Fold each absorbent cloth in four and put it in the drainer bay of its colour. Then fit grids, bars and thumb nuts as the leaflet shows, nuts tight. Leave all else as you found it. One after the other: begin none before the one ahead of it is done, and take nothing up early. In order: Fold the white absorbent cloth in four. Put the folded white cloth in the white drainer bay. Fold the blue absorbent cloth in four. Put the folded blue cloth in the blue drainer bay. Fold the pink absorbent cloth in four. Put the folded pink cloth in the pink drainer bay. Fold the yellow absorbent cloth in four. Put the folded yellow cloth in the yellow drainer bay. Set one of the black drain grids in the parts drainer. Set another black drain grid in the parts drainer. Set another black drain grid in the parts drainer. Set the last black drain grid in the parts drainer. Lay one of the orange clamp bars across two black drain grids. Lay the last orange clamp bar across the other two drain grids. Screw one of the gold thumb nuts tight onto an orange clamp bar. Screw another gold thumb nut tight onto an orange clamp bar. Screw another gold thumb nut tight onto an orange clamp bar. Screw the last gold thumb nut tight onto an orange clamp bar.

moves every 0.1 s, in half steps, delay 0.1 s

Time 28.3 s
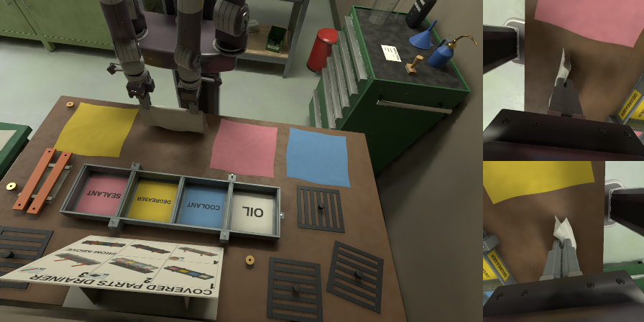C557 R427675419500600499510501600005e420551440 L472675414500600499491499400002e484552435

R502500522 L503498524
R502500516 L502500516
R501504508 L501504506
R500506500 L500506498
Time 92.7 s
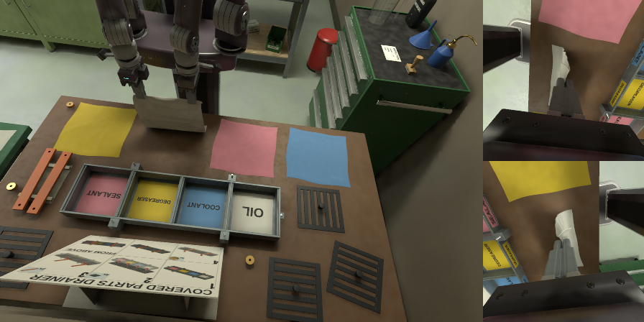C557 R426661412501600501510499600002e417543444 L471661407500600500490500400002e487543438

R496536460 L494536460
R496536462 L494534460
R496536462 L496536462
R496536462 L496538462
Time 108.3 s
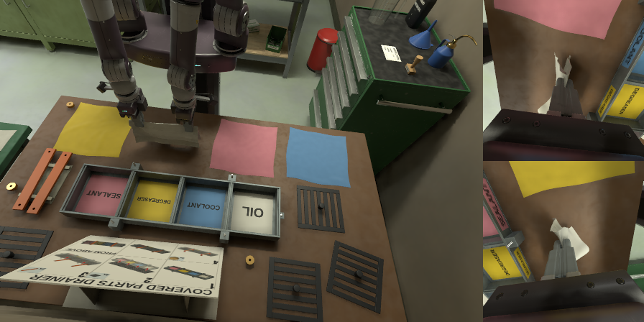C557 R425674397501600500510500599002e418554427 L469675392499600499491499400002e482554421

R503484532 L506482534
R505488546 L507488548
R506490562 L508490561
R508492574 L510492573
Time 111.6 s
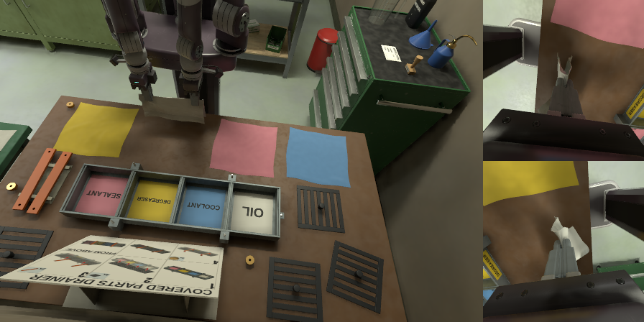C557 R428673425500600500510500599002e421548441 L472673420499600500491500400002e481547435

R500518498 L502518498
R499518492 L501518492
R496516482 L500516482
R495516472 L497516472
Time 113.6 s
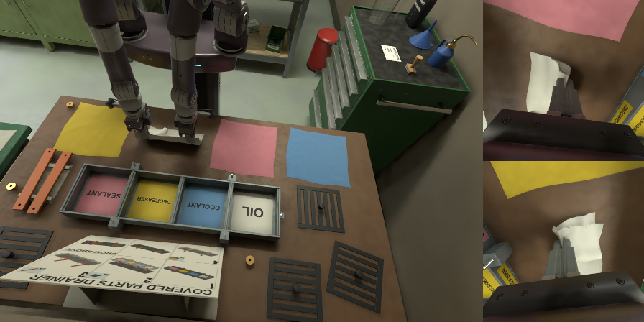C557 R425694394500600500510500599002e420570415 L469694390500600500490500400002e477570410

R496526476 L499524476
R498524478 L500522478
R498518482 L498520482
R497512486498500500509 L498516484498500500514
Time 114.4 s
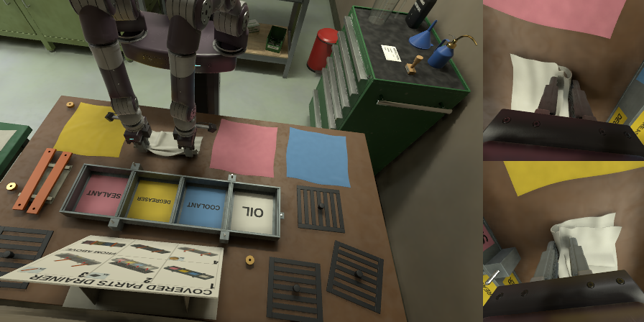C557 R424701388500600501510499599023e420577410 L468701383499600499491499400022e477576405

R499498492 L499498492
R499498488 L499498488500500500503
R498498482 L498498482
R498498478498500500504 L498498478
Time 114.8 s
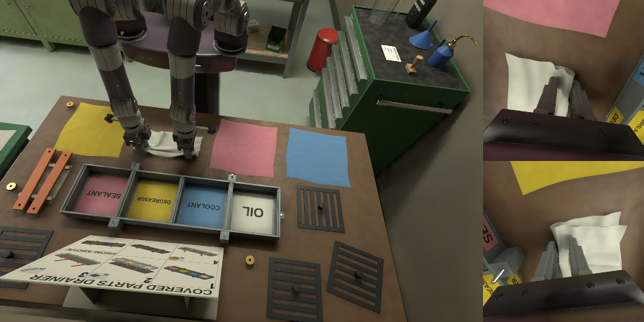C557 R424701385500600501510499599023e419578410 L468701380500600500491500400025e477577404

R497496476 L497496476
R498496478500500500505 L498496478500500500503
R498496484 L498496484
R499496490500500500505 L499494490500500500505
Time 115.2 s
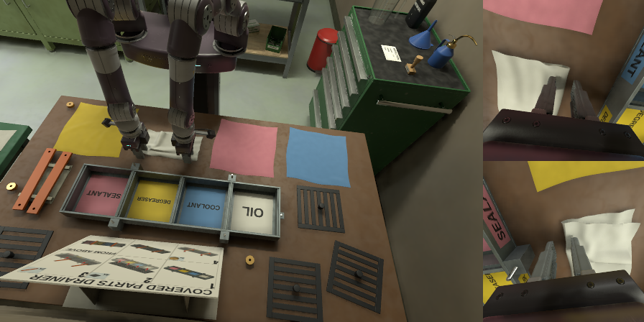C557 R423700380500600500510500599028e419579408 L467700376500600500491500400028e478578403

R500488496 L500488496
R500480502498500500505 L500480502500500500505
R501472506 L501472506
R501466508500500500504 L501468508500500500504
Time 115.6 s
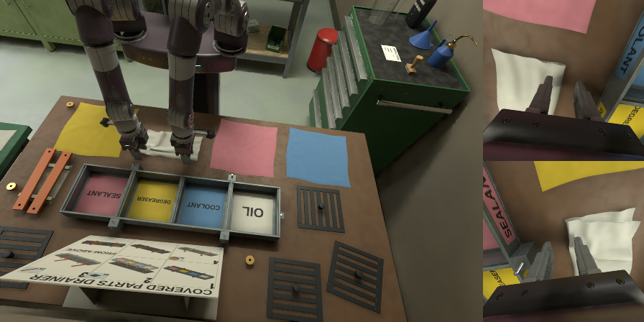C557 R423697380500600500510501599038e419576410 L467697375499600500491500400038e478575404

R499466512 L503466512
R497468514500500500505 L508468515500500500505
R492470523 L512470521
R489470529500500500505 L517470526500500500505
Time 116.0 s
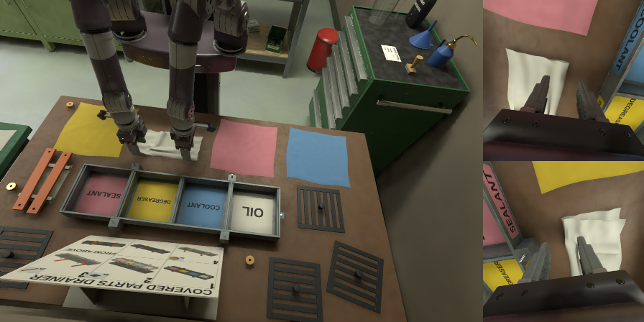C557 R423690383500600500510500599047e418570414 L469690378499600500491500400047e480569408

R486470536 L521470532
R482468542502500500505 L526470537500500500504
R481468548 L531470543
R481472548 L531472543
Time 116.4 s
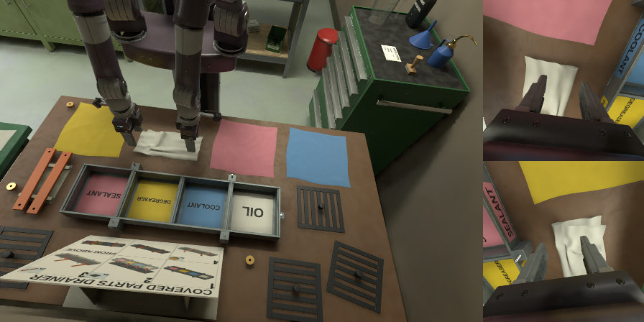C557 R419684391500600500510500599057e415562419 L474684385499600499491499400056e483562413

R487482532 L519480528
R495494513 L507492511
hold
R500500500500500500500
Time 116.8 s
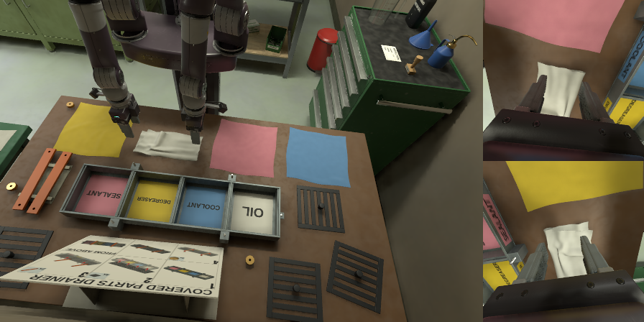C557 R417682395500600500510500599057e414560422 L476682389499600499491499400056e485559415

hold
hold
hold
hold
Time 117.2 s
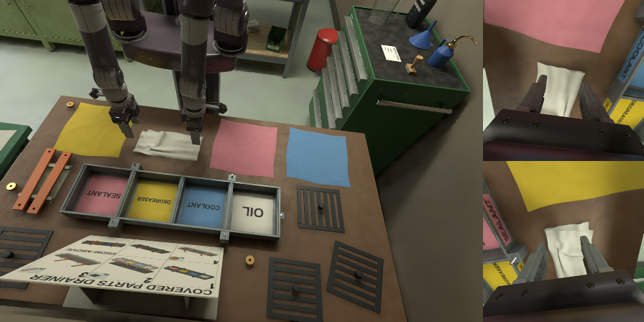C557 R417682395500600500510500599057e414560422 L476682389499600500491500400056e485559415

R516498500500514500505 L521494504
R532500501500530500504 L543490506
R538500500500536500500 L553488507
R538502502500536500500 L553488505
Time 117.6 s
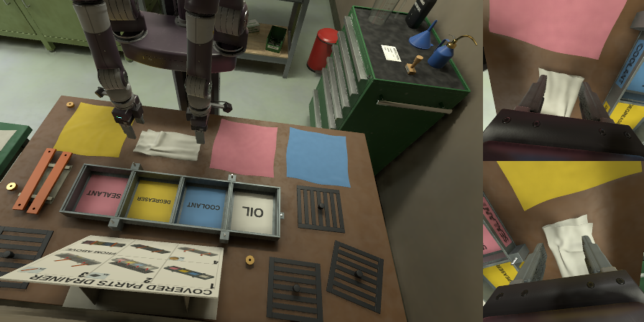C557 R422682394500600500527500596061e417560422 L483680389499600500491500400056e490558416

R536502500500538500500 L549488507
R532504501500536498504 L545488505
R532506501500536498500 L543488506
R530508501500536498503 L539488506
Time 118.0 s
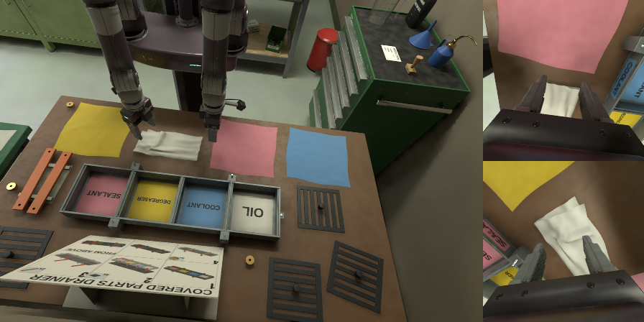C557 R429683394500600500552500586065e422562422 L493678390499600500491500400056e496555417

R530506501500538500500 L535488504
R528508501500538500500 L531490505
R526510501500536498500 L525492505
R524510501500536498504 L519492506
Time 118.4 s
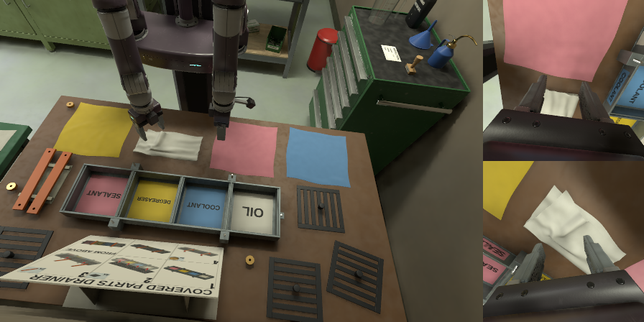C557 R436685394500600501573500568067e426564421 L500676391499600500491499400056e501554419

R522510502498536498500 L513490505
R522510502498536500500 L511490505
R520512502500536500500 L509492505
R518512502500536498504 L509492505
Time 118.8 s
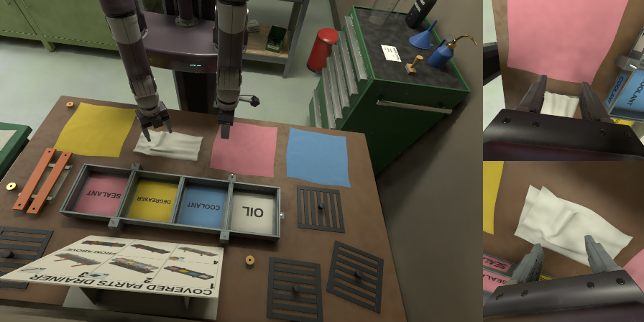C557 R440688394499600500588501547071e430566420 L502674392499600500491500400056e502553420

R516512500500538498500 L507492505
R516514500500536500500 L507492505
R516518502500534500500 L507492505
R514522503500532498503 L507492505
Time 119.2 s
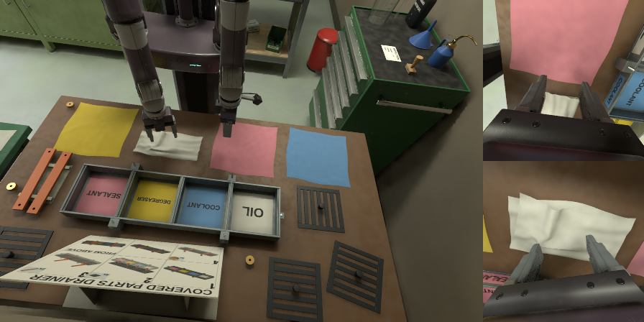C557 R444691394499600500598501522075e433569419 L504673392499600500491500400056e503551422

R512526501500532498500 L504494504
R512530501500530500500 L504494504
R510530501498530500500 L504492504
R506526501498530498500 L504492504
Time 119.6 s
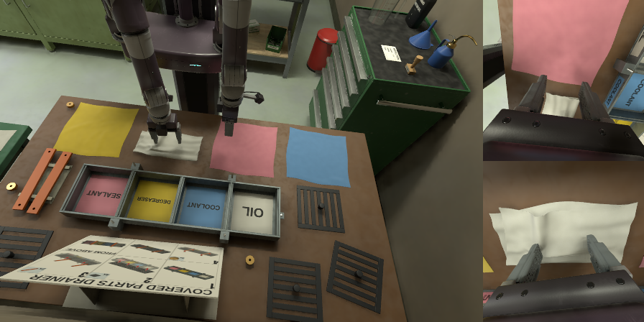C557 R447698394499600501600501499078e436575417 L505672393499600500491500400056e504551423

R502520502500520498500 L502494504
R498516502500506500504 L500494504
R498514502 L500494504
R500512502498500500497 L502494504
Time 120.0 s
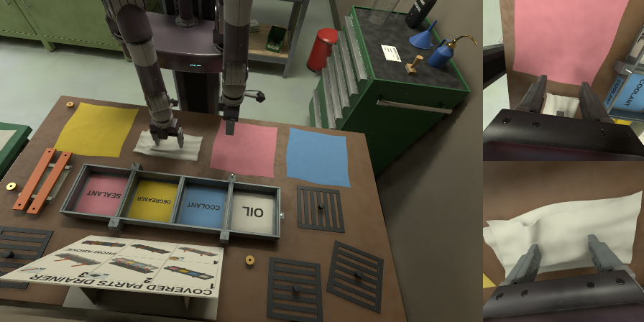C557 R447702394499600500600501490082e437578415 L506671393499600500491500400056e504550424

R500508502
R498506502500500498500 L500496502
L498496502
hold
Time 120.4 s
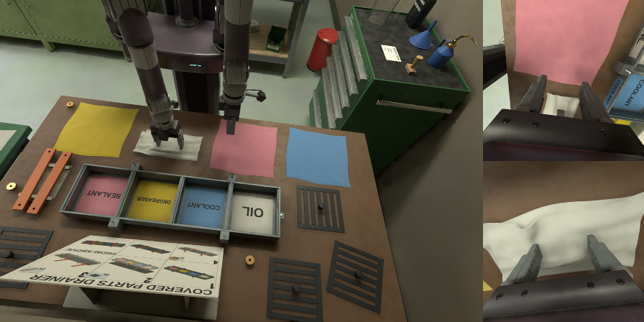C557 R447703394500600500599500490078e437579415 L506670393499600500491500400056e504550424

hold
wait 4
L496498502
hold
hold
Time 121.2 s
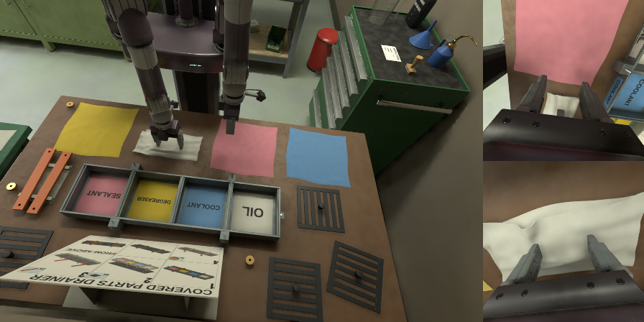C557 R447703394500600500600500490078e437579415 L506670393499600500491500400056e504550424

hold
hold
R498502502500500500490
R498502502500500500490
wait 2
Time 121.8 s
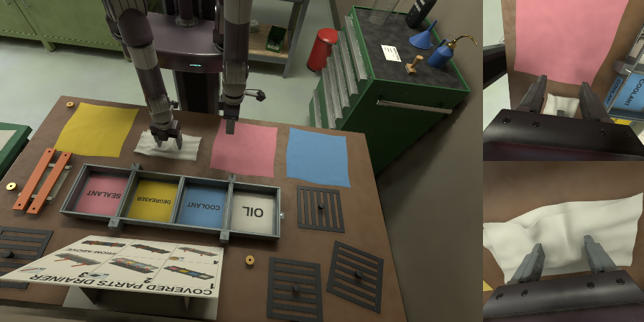C557 R447703394500600500599500490069e437580415 L506670393499600500491500400056e504550424

R500502502500500500490
R500502504500500500490
R498502502500500500490
R498502502
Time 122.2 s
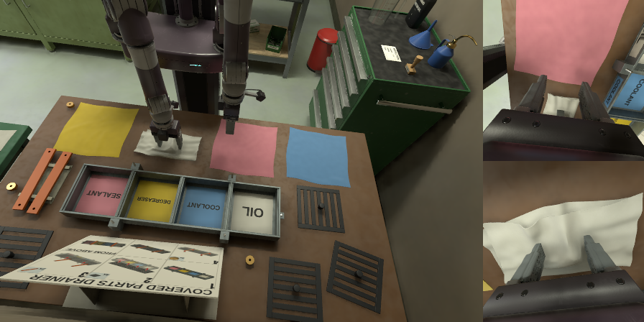C557 R447703394500600500599500490068e437580415 L506670393499600500491500400056e504550424

hold
hold
R498502504500500500493
hold
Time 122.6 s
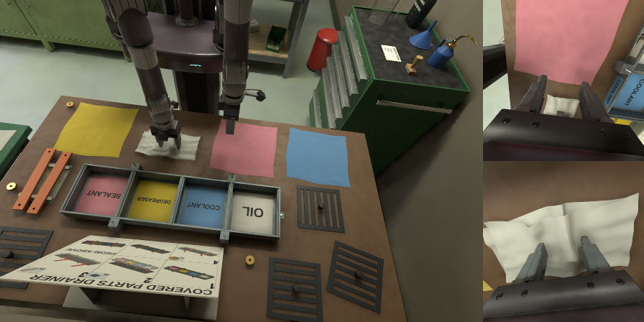C557 R447703394500600500599500490057e437580415 L506670393499600500491500400056e504550424

hold
hold
R498502502500498500490
R498502502500498500490
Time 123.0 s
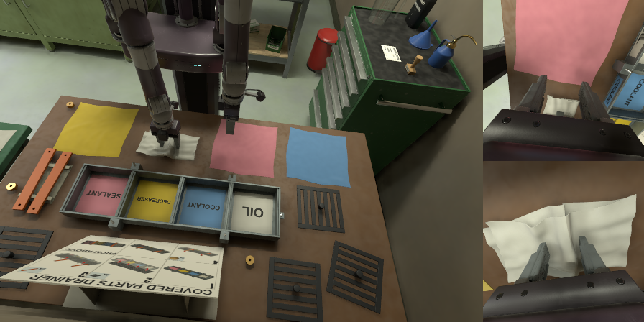C557 R447703394500600500600500490042e437580415 L506670393499600500491500400056e504550424

R498502502500500500500
hold
hold
R498502502500500500491
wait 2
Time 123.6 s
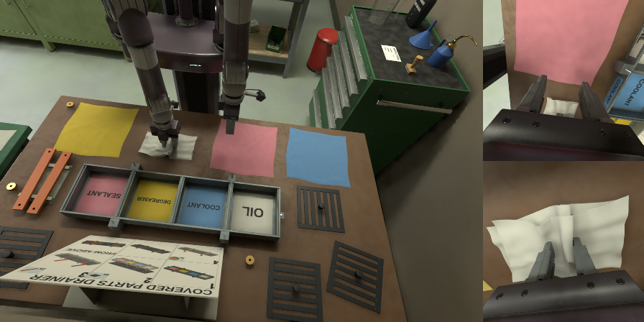C557 R447703394500600500599500490033e437580415 L506670393499600500491500400056e504550424

hold
R498502504500500500492
hold
R498502502500500500490
R498502502500500500490
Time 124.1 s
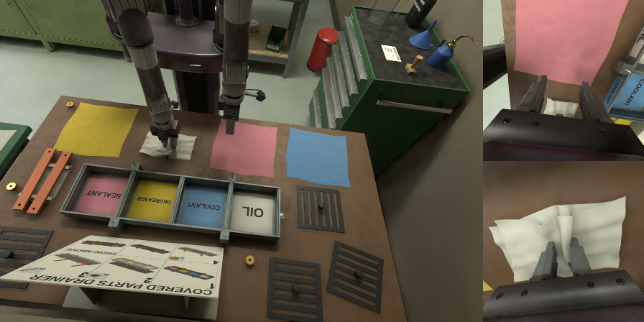C557 R447703394500600500599500490016e437580415 L506670393499600500491500400056e504550424

hold
hold
R498502502500500500493
hold
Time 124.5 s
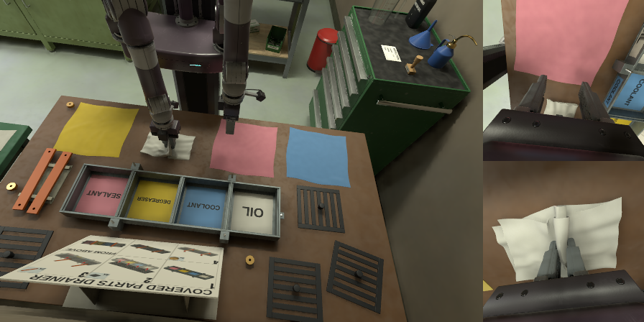C557 R447703394500600500599500490010e437580415 L506670393499600500491500400056e504550424

R498502504500500500495
R498502504500498500495
hold
R498502502500500500500
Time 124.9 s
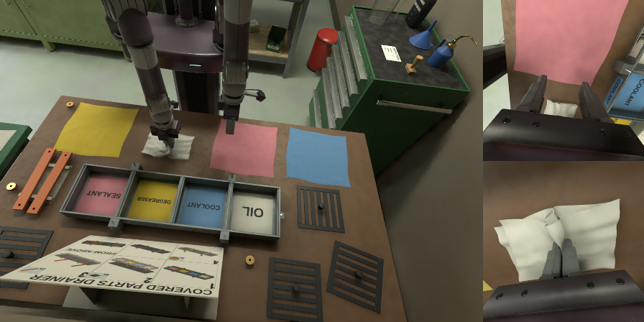C557 R447703394500600500600500490006e437580415 L506670393499600500491500400056e504550424

hold
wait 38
R498496504
R498488504
R500480502
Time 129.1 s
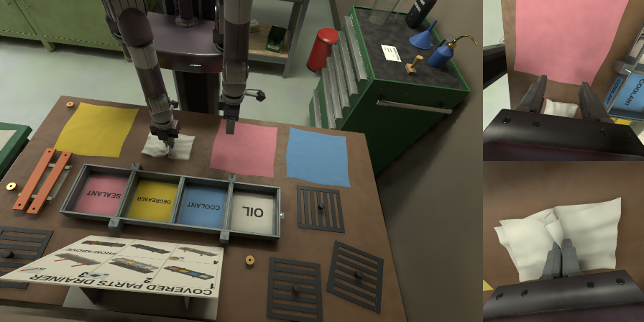C557 R447702394500600500600500490006e437579415 L506670393499600500491500400056e504550424

R500472502
R498468502
R498464502
R498458502
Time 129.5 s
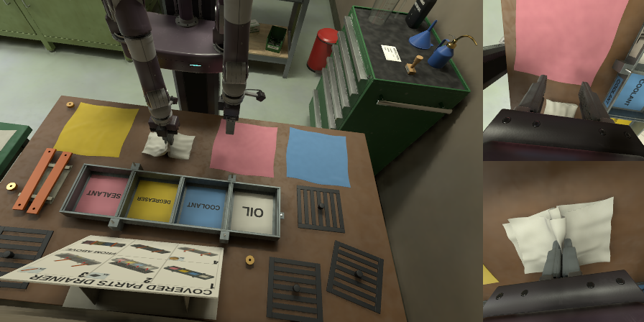C557 R447696394500600500600500490006e436573417 L506670393499600500491500400056e504549424

R500452500
R498450502
R498450502
R498452502
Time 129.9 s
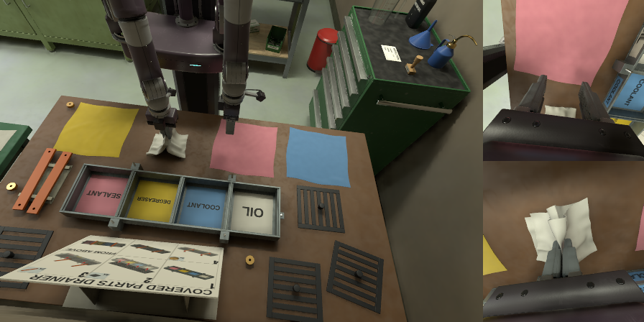C557 R447686394500600500600500490006e433566422 L506670393499600500491500400056e504550424

R500454500
R498458502
R498460502
R498462500
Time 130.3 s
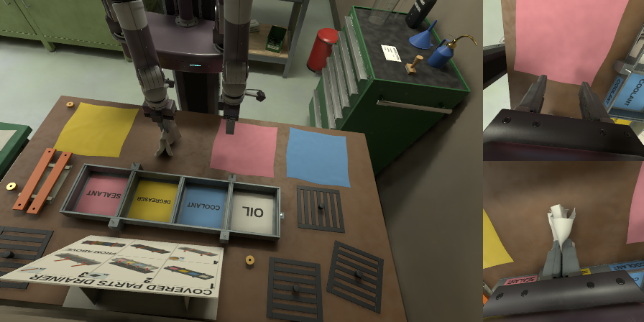C557 R447677394500600500600500490006e431559426 L506670393499600500491500400056e504550424

R498464498
R498466498
R500468498
R500478500
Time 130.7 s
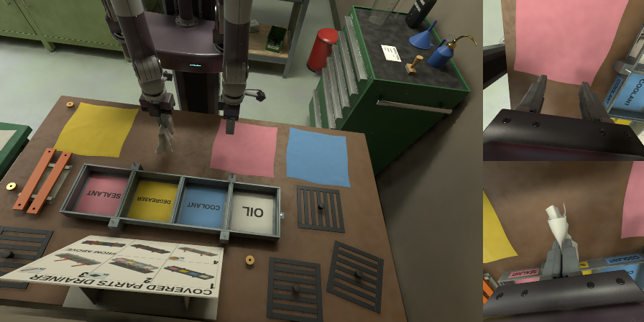C557 R447670393500600500600500490006e430555429 L506670393499600500491500400056e504550424

hold
hold
hold
hold
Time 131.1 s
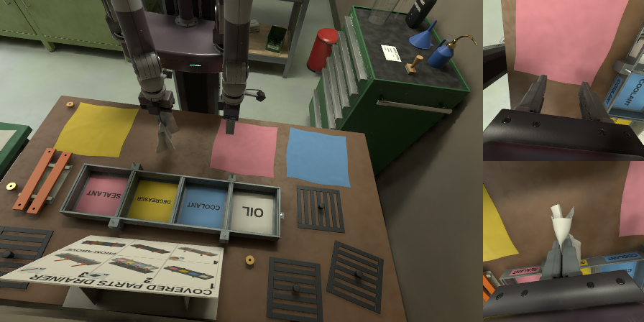C557 R447669393500600500600500490006e429555430 L506670393499600500491500400056e504550424

hold
R496500502
hold
hold
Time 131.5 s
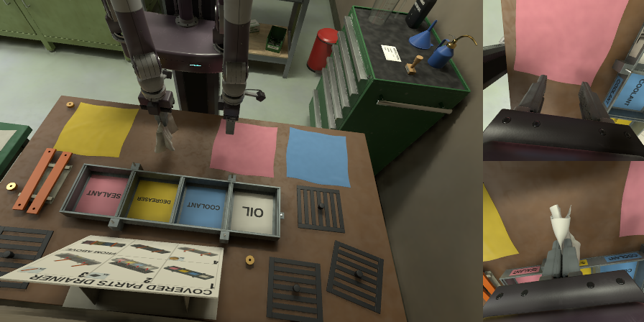C557 R447669393500600500600500490006e429555430 L506670393499600500491500400056e504550424

hold
hold
hold
hold
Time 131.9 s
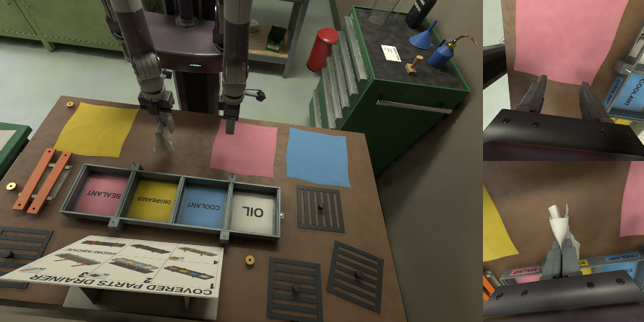C557 R447669393500600500600500490006e429555430 L506670393499600500491500400056e504550424

hold
hold
hold
hold
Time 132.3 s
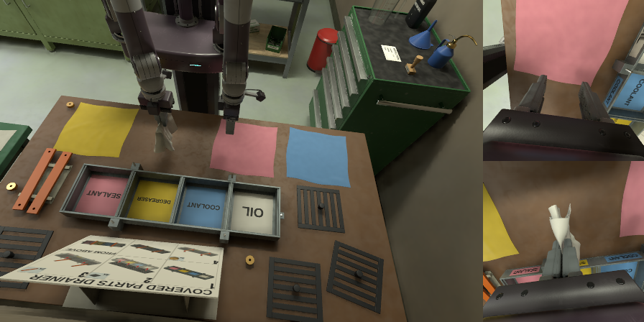C557 R447669393500600500600500490006e429555430 L506670393499600500491500400056e504550424

hold
hold
hold
hold
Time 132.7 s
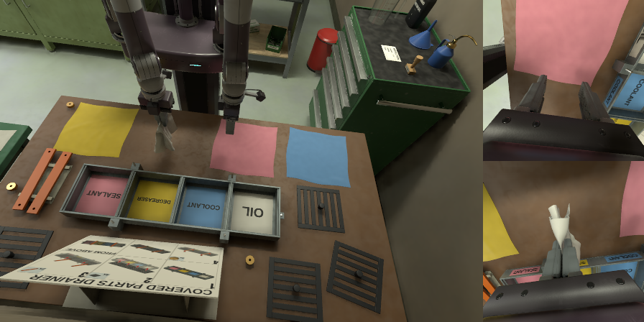C557 R447669393500600500600500490006e429555430 L506670393499600500491500400056e504550424

hold
hold
hold
hold
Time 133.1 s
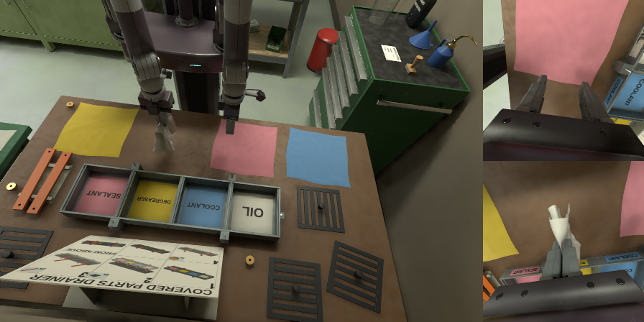C557 R447669393500600500600500490006e429555430 L506670393499600500491500400056e504550424

hold
hold
hold
hold
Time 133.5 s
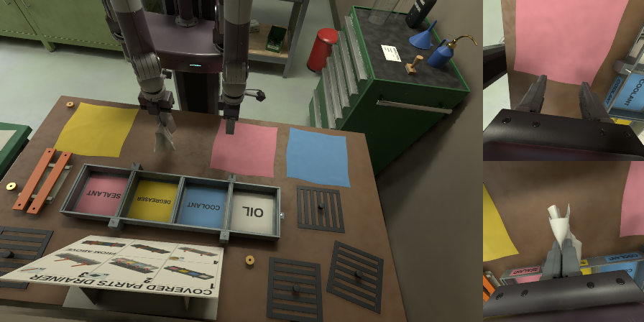C557 R447669393500600500600500490006e429555430 L506670393499600500491500400056e504550424

hold
hold
hold
hold
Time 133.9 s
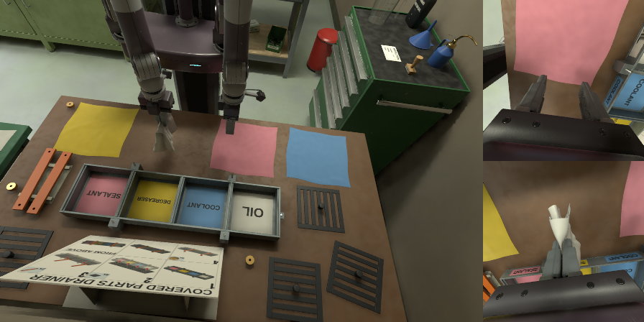C557 R447669393500600500600500490006e429555430 L506670393499600500491500400056e504550424

hold
hold
hold
hold
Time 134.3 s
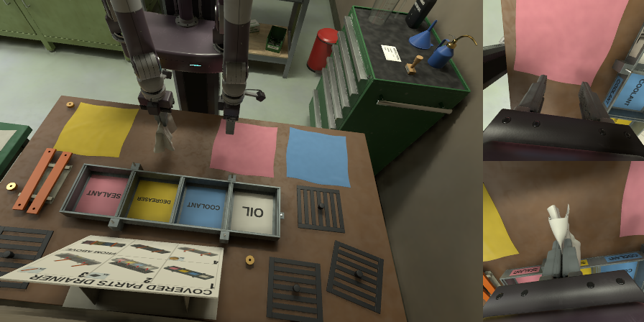C557 R447669393500600500600500490006e429555430 L506670393499600500491500400056e504550424

hold
hold
hold
hold
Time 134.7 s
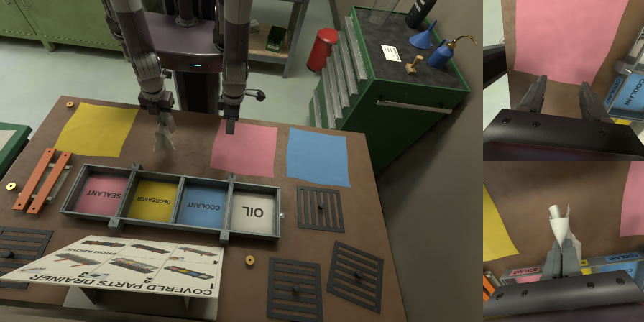C557 R447669393500600500600500490006e429555430 L506670393499600500491500400056e504550424

hold
hold
hold
hold
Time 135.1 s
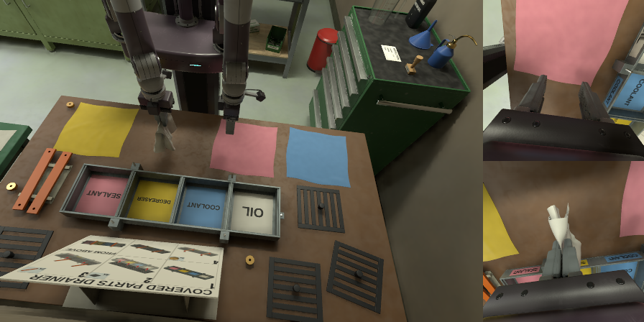C557 R447669393500600500600500490006e429555430 L506670393499600500491500400056e504550424

hold
hold
hold
hold
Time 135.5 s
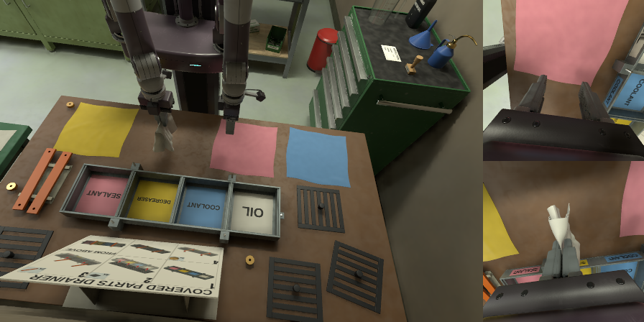C557 R447669393500600500600500490006e429555430 L506670393499600500491500400056e504550424

B500503500
B501510500
B501520500
L506500499 B502529500
B502537500
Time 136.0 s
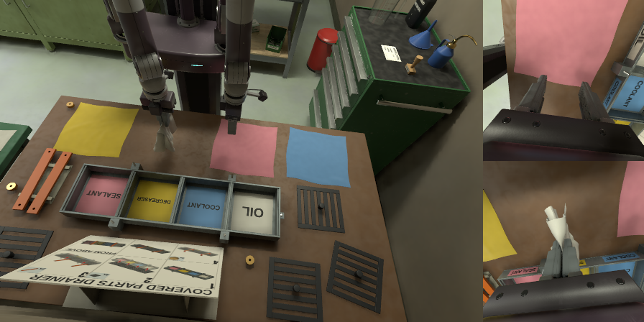C557 R451669392500600500600500490006e437555428 L510670392500600500491500400056e511550423

B502544500
B503551500
B504557501
B504563501
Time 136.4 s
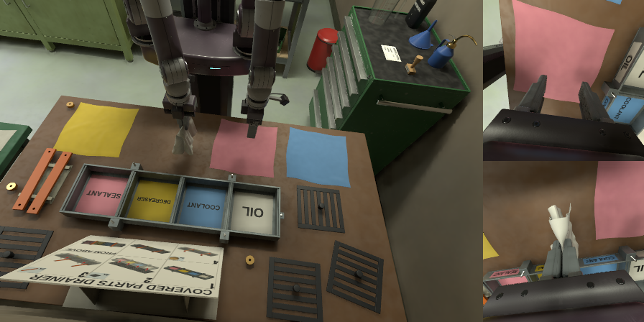C557 R471669389500600500600500490006e457555425 L530670389499600500491500400056e532550420

B503567500
B504569500
B504571500
B504573500
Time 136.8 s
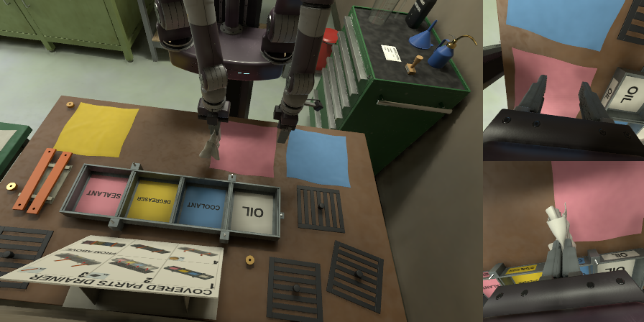C557 R499669385500600500600500490006e485555421 L558670385499600500491500400056e560550415

B504573500
B504569501
R498498502 B504567501
B504563500
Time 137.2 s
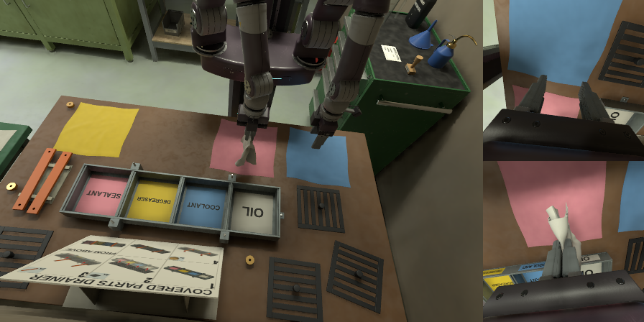C557 R529669380500600500600500490006e515555416 L588671380499600500491500400056e590550411

B503558500
B503551500
B502545500
B502536500
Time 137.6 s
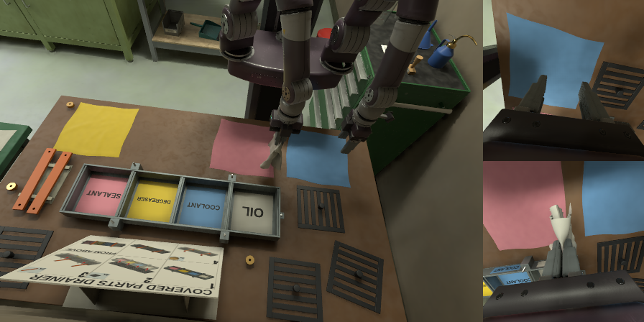C557 R552669377500600500600500490006e536555413 L611670377499600500491500400056e611550408

B502528501
B501520501
B500511500
hold
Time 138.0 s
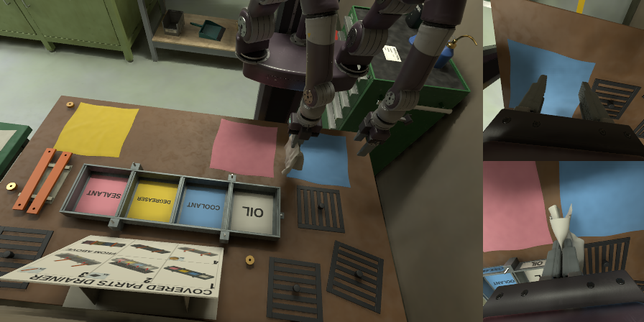C557 R563669375500600500600500491006e545555412 L622671375499600500491500400056e620549406

hold
hold
hold
hold
